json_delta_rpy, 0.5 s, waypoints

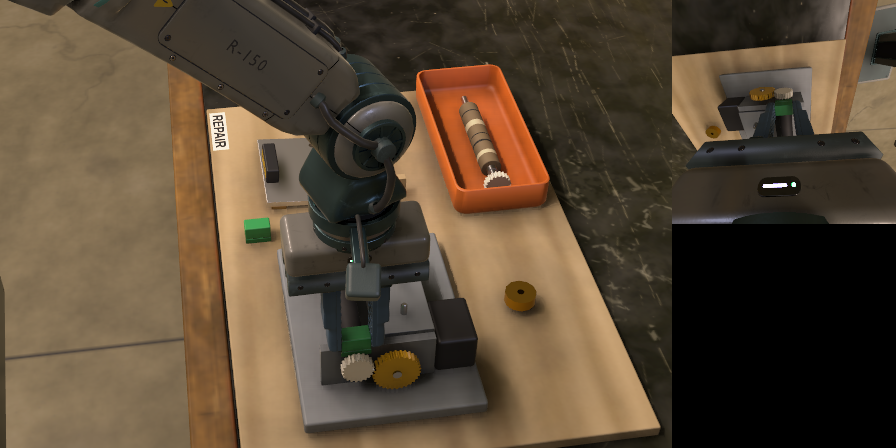R 479 -34 90, 1 -1 -100, -100 7 -1, 25. Base. Camera 326 -643 784, 16 72 -67, 97 -22 0

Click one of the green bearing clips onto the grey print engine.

{"arm": {"position": {"x": -0.5, "y": -0.2, "z": 2.4}, "rotation": {"roll": 0.1, "pitch": 0.4, "yaw": 0.0}, "grip": 0.00}}
